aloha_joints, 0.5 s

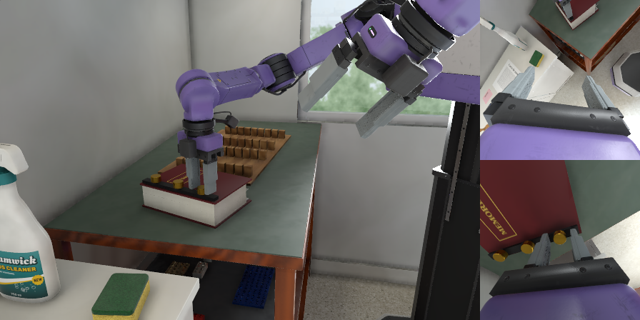R joints 52 40 127 75 23 113 154, 583 -296 92, 0 0 -100, -24 97 0, 40. L joints 138 24 30 95 10 -41 81, 578 71 321, 21 -62 -76, -87 24 -44, 94. Torso joints 820. Base. Camera 978 406 436, -55 -77 -34, -81 58 -1
[2.411, 0.427, 0.529, 1.652, 0.181, -0.711, 1.414, 1.00, 0.909, 0.694, 2.224, 1.304, 0.403, 1.967, 2.688, 0.43, 0.820, 0.000, 0.000, 0.000]

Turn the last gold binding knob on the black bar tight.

[2.411, 0.428, 0.528, 1.653, 0.181, -0.710, 1.414, 1.00, 0.975, 0.840, 2.208, 1.630, 0.426, 2.183, 2.763, 0.43, 0.820, 0.000, 0.000, 0.000]
